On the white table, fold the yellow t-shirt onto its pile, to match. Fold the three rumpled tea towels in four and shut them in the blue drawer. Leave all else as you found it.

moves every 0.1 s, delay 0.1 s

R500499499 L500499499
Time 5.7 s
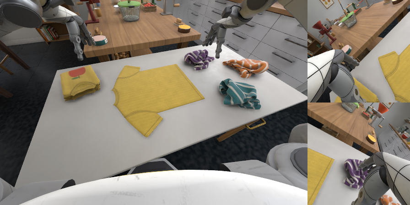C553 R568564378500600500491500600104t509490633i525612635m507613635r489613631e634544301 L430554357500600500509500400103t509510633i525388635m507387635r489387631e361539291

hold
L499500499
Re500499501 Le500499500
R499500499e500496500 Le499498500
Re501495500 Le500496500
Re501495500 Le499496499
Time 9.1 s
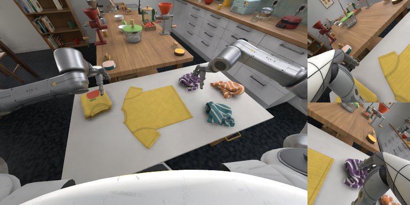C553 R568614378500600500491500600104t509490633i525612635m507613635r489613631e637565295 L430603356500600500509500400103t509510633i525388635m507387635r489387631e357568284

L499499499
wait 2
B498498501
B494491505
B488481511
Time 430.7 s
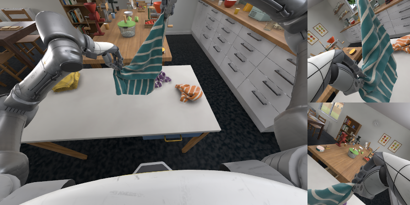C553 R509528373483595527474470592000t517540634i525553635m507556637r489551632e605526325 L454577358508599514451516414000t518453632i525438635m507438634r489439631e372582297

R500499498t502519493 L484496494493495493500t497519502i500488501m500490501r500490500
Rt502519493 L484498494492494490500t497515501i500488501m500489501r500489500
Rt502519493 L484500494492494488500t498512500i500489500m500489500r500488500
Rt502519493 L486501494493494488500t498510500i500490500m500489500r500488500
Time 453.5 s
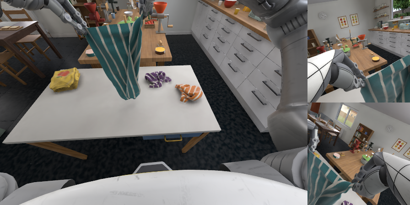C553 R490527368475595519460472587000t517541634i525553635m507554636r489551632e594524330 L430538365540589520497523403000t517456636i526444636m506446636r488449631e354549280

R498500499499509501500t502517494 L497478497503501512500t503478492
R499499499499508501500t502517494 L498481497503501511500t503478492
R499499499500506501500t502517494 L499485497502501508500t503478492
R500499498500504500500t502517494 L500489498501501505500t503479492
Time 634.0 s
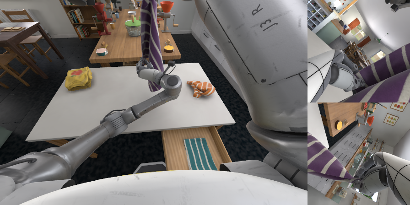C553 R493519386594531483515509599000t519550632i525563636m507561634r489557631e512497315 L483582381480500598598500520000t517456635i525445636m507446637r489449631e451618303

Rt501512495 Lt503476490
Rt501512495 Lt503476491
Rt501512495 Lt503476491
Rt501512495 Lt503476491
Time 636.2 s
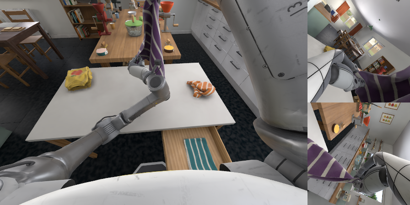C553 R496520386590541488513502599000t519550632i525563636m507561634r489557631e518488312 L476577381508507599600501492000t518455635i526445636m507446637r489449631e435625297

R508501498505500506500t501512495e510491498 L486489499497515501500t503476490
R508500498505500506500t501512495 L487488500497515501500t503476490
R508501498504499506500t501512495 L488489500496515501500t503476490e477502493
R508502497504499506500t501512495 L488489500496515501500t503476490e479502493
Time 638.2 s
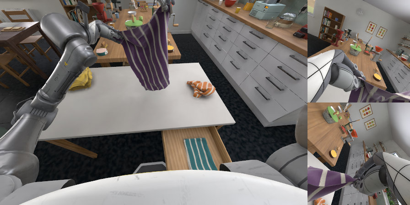C553 R511527383550585517508476597000t519550632i525563636m507561634r489557631e565473307 L458551385575553540542510410000t518454635i526445636m508446637r489449631e380587302

R509502495503498509500t501512495 L500485505499512509500t503477491
R508502494503498509500t501512495 L500485506500511511500t503477491
R507502494503498509500t501512495 L501486506501510511500t503477491
R508502494502498509500t501512495 L503486506501511511500t503477491
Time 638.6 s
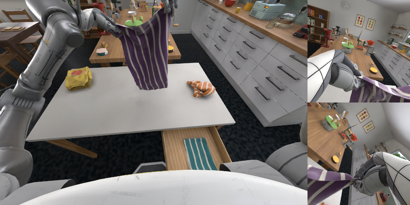C553 R513528382539589523508472596000t519550632i525563636m507561634r489557631e572474306 L458547387573562528526512404000t518454635i526445636m508446637r489449631e377578304

R508501493502498508500t501512495 L503486507502511511500t503477490
R508501493502498508500t501512495 L503486507502511511500t503477490
R506502492502498509500t501512495 L504487507502510511500t503477490
R506502492502498509500t501512495 L505487507501510511500t503477491
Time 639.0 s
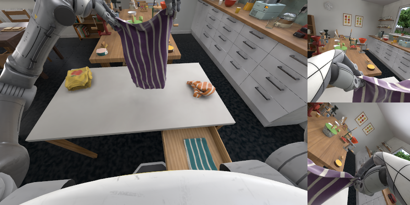C553 R516530379525593527509470595000t519550632i525563636m507561634r489557631e584476304 L458541390565575517505517402000t518454635i526445636m507446637r489449631e378564308

R507501492503498509500t501512495 L506487508501511511500t503477491
R507502491503499508500t501512495e518505495 L507487508502511511500t503477491
R506502491502498508500t501512495 L507488508502510511500t503477491
R504501491502498507500t501512495 L506489507502509510500t503477491
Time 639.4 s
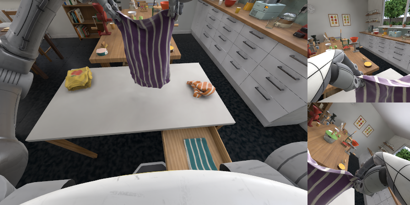C553 R517531376513594532510467594000t519550632i525563636m507561634r489557631e593478301 L460536394554584509486519403000t518454635i526445636m507446637r489449631e383554313

R504500493501499506500t501512495 L505491505501507508500t503477491
R503500495501499504500t501512495 L504493503501505505500t503477490
R501500497t501512495 L502496502t503477490
R500500498500500501500t501512495 L501499500500500501500t503477490
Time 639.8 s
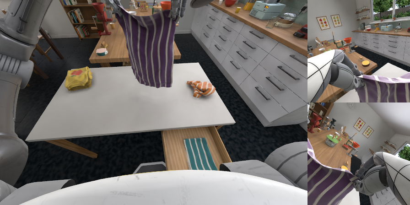C553 R518531374505594534511466593000t519550632i525563636m507561634r489557631e597480300 L462534396546589505475518405000t518454635i526445636m507446637r489449631e387549316

Rt501512495 Lt503477491
Rt501512495 L500499498t503477491
Rt501512495 Lt503477491
Rt501512495 Lt503477490
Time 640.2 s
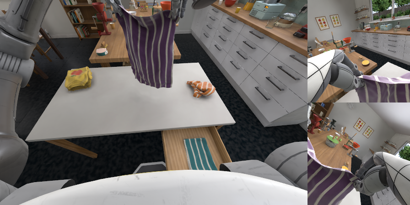C553 R518531374504594534511466593000t519550632i525563636m507561634r489557631e597480300 L462534396545589505475518405000t518454635i526445636m507446637r489449631e387548316

Rt501512495 Lt503477490
Rt501512495 Lt503477490
Rt501512495 Lt503477491
Rt501512495 Lt503477491
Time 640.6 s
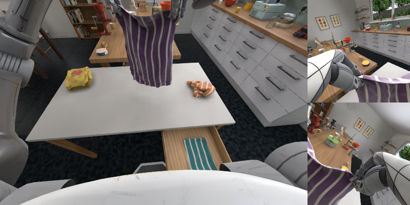C553 R518531374504594534511466593000t519550632i525563636m507561634r489557631e597480300 L462534396545589505475518405000t518454635i526445636m507446637r489449631e387548316

Rt501512495 Lt503477491
Rt501512495 Lt503477491
Rt501512495 Lt503477490
Rt501512495 Lt503477490
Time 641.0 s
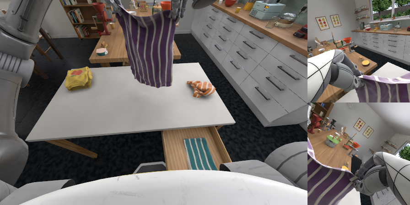C553 R518531374504594534511466593000t519550632i525563636m507561634r489557631e597480300 L462534396545589505476518405000t518454635i526445636m507446637r489449631e387548316

Rt501512495 Lt503477490
Rt501512495 Lt503477491
Rt501512495 Lt503477491
Rt501512495 Lt503477491
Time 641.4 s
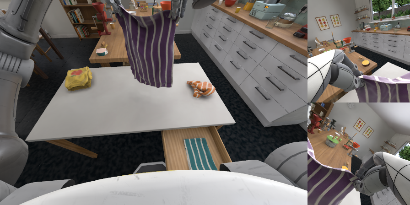C553 R518531374504594534511466593000t519550632i525563636m507561634r489557631e597480300 L462534396545589505476518405000t518454635i526445636m507446637r489449631e387548316

Rt501512495 Lt503477491
Rt501512495 Lt503477490
Rt501512495 Lt503477490
Rt501512495 Lt503477490
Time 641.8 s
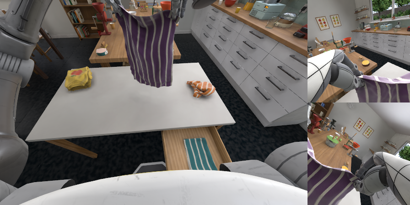C553 R518531374504594534511466593000t519550632i525563636m507561634r489557631e597480300 L462534396545589505476518405000t518454635i526445636m507446637r489449631e387548316

Rt501512495 Lt503477491
Rt501512495 Lt503477491
Rt501512495 Lt503477491
Rt501512495 Lt503477491
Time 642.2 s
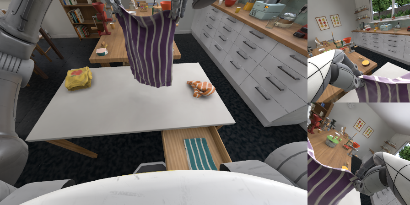C553 R518531374504594534511466593000t519550632i525563636m507561634r489557631e597480300 L462534396545589505476518405000t518454635i526445636m507446637r489449631e387548316

Rt501512495 Lt503477490
Rt501512495 Lt503477490
Rt501512495 Lt503477490
Rt501512495 Lt503477491
R500499498t501512495 L501499499501501501500t503477491
R499500495499501500500t501512495 L506499501501504502500t503477491
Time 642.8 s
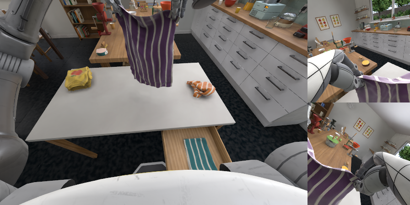C553 R518531374504594534511466593000t519550632i525563636m507561634r489557631e597480300 L462534396545589505476518405000t518454635i526445636m507446637r489449631e387548316

R499500492498502501500t501512495 L511499503501507504500t503477491
R499501489496502501500t501512495 L516499505502510505500t503477490
R499501488495503501500t501512495 L520499506503512506500t503477490
R498501487495503501500t501512495 L521500507503512507500t503477490
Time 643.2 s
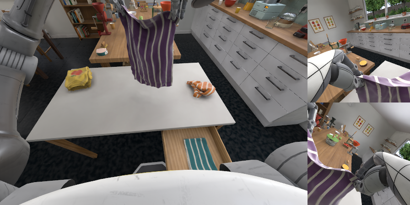C553 R518532371504595530513469594000t519550632i525563636m507561634r489557631e597479300 L466534398541591502466518408000t518454635i526445636m507446637r489449631e391546319

R497501487495503501500t501512495 L521500507503512508500t503477491
R497501487495503501500t501512495 L521500506502512507500t503477491
R497501487494503501500t501512495 L520499506502512507500t503477491
R497501486494503501500t501512495e493494498 L520499507503512507500t503477491
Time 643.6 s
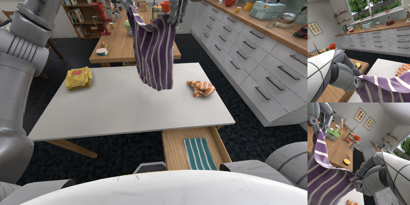C553 R516533365504597522519478596000t519550632i525563636m507561634r489557631e594477299 L475535402530595498445515418000t518454635i526445636m507446637r489449631e404540325

R497501486495503501500t501512495 L521499507503512507500t503477490
R497501487495503501500t501512495 L521500506503512507500t503477490
R498501487495503501500t501512495 L521500506503512507500t503477490
R498501487495503501500t501512495 L520500506503513507500t503477491
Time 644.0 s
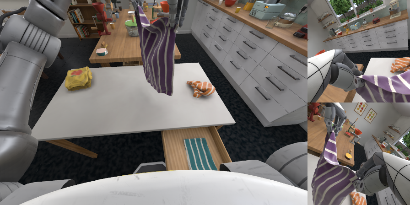C553 R515534361503599515523485596000t519550632i525563636m507561634r489557631e592475298 L483535405521598497431512428000t518454635i526445636m507446637r489449631e413536327

R497502487494503501500t501512495 L520499506503513507500t503477491
R497502487494503501500t501512495 L520499506503512507500t503477491
R497501487495503501500t501512495 L520500506503511507500t503477491
R497501488495503501500t501512495 L518500505503511507500t503477490
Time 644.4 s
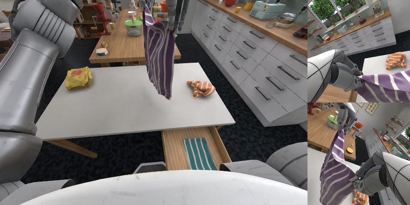C553 R514535354501600506528494596000t519550632i525563636m507561634r489557631e591473297 L492536409509600498417506445000t518454635i526445636m507446637r489449631e433526329

R498501489496503501500t501512495 L516499504503510506500t503477490
R498500491497502501500t501512495 L512499502502507504500t503477490
R498500494498501500500t501512495 L508500500502505503500t503477491
Rt501512495 Lt503477491
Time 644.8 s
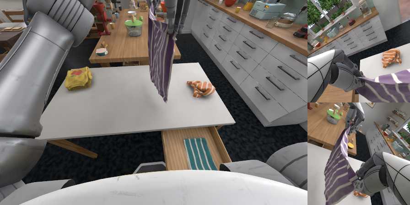C553 R513536351500600501532499595000t519550632i525563636m507561634r489557631e589473296 L498536411501600500410501456000t518454635i526445636m507446637r489449631e448519327

R498499498t501512495 Lt503477491
Rt501512495 Lt503477491
Rt501512495 Lt503477490
Rt501512495 Lt503477490
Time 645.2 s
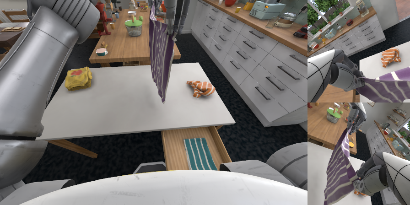C553 R513536350500600500532500595000t519550632i525563636m507561634r489557631e589473296 L499536412500600501409501458000t518454635i526445636m507446637r489449631e449518327

Rt501512495 Lt503477490
R499499498t501512495 Lt503477491
R498499498t501512495 Lt503477491
Rt501512495 Lt503477491
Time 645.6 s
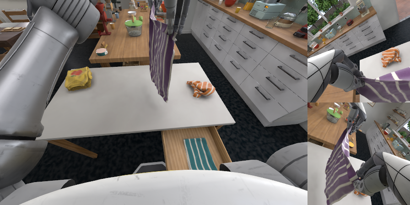C553 R513536350500600500532500595000t519550632i525563636m507561634r489557631e589473296 L498536412500600501409501457000t518454635i526445636m507446637r489449631e449518327

Rt501512495 Lt503477491
Rt501512495 Lt503477490
Rt501512495 Lt503477490
Rt501512495 Lt503477490
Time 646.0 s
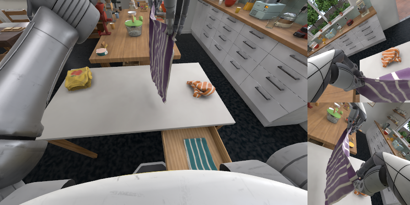C553 R513536350500600500532500595000t519550632i525563636m507561634r489557631e589473296 L498536412500600501409501457000t518454635i526445636m507446637r489449631e449518327

Rt501512495 Lt503477491
Rt501512495 Lt503477491
Rt501512495 Lt503477491
Rt501512495 Lt503477491
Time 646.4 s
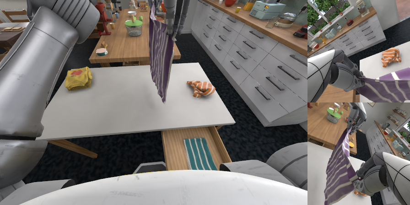C553 R513536350500600500532500595000t519550632i525563636m507561634r489557631e589473296 L498536412500600501409501457000t518454635i526445636m507446637r489449631e449518327

Rt501512495 Lt503477490
Rt501512495 Lt503477490
Rt501512495 Lt503477490
Rt501512495 Lt503477491
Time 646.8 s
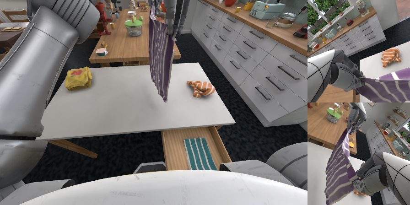C553 R513536350500600500532500595000t519550632i525563636m507561634r489557631e589473296 L498536412500600501409501457000t518454635i526445636m507446637r489449631e449518327

Rt501512495 Lt503477491
Rt501512495 Lt503477491
Rt501512495 Lt503477491
Rt501512495 Lt503477490
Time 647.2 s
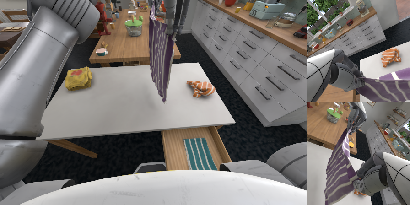C553 R513536350500600500532500595000t519550632i525563636m507561634r489557631e589473296 L498536412500600501409501457000t518454635i526445636m507446637r489449631e449518327

Rt501512495 Lt503477490
R499500498t501512495 L499501496t503477490
R499505498t501512495 L499506496t503477491
R498513499t501512495 L498513497t503477491
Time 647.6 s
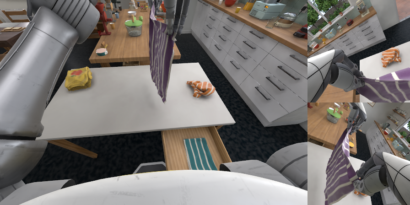C553 R513537350500600500532499595000t519550632i525563636m507561634r489557631e589473297 L499536412500600501409501457000t518454635i526445636m507446637r489449631e447520327

R497520499t501512495e497504508 L497521497499500500500t503477491
R497524499t501512495e496505509 L496526497t503477491
R497525498t501512495e496507511 L495526496t503477490
R496524498500500501500t501512495e495508513 L495525495t503477490
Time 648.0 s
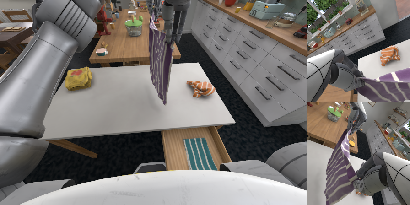C553 R512544350500600500532500595000t519550632i525563636m507561634r489557631e588474299 L498544412500600500410500457000t518454635i526445636m507446637r489449631e442527329

R495522497t501512495 L495523495t503477490
R495521497t501512495 L494521496t503477491
R494519497t501512495 L493519496t503477491e488512501
R492518497t501512495 L491518496t503477491e488512501
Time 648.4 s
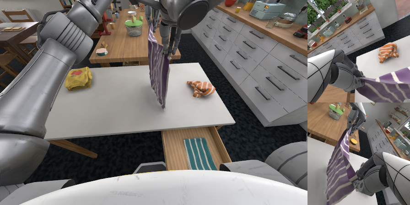C553 R510556350500600500532500595000t519550632i525563636m507561634r489557631e585477305 L496556410500600500410500457000t518454635i526445636m507446637r489449631e432538331

R488516496t501512495 L487516495t503477491
R483515495t501512495 L483515494t503477491
R479514494t501512495 L478514493t503477490
R476513493t501512495 L477513492t503477490
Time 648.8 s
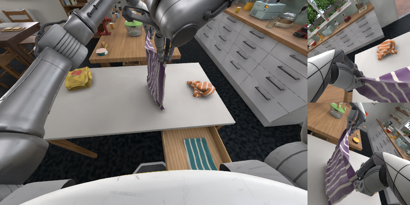C553 R506562349500600500532500595000t519550632i525563636m507561634r489557631e580478308 L491562409500600500410500457000t518454635i526445636m507446637r489449631e426543330

R476512492t501512495 L476512493t503477490
R477512493t501512495 L477512493t503477491
R478512494t501512495e473504509 L478512493t503477491
R479512494t501512495e474504508 L479512493t503477491
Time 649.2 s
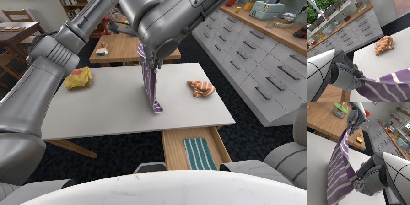C553 R495569346500600500532500595000t519550632i525563636m507561634r489557631e566480313 L480569406500600500410500457000t518454635i526445636m507446637r489449631e414551328

R479511493t501512495e475505508 L479511494t503477491
R479511493t501512495e476507508 L480511493t503477491
R479511494t501512495e475507507 L479510493t503477490
R480511494t501512495 L479511493t503477490
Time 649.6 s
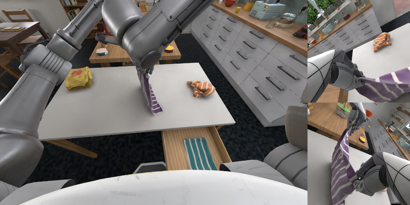C553 R486574344500600500532500595000t519550632i525563636m507561634r489557631e555481316 L471574404500600500410500457000t518454635i526445636m507446637r489449631e405556325

R480511494t501512495 L479511494t503477491
R479511493t501512495 L479511494t503477491
R479511493t501512495 L479511494t503477491
R480511493t501512495 L480510493t503477491
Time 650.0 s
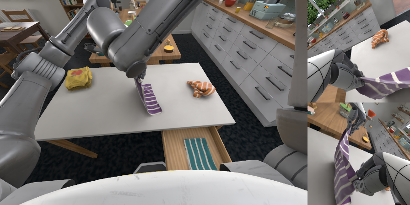C553 R478578342500600500532500595000t519550632i525563636m507561634r489557631e547483317 L463579402500600500410500457000t518454635i526445636m507446637r489449631e400559322

R480510494t501512495 L480510493t503477490
R479510494t501512495 L480510494t503477490
R479510494t501512495 L479511494t503477491e487505492
R480511494t501512495 L479511494t503477491e487504492
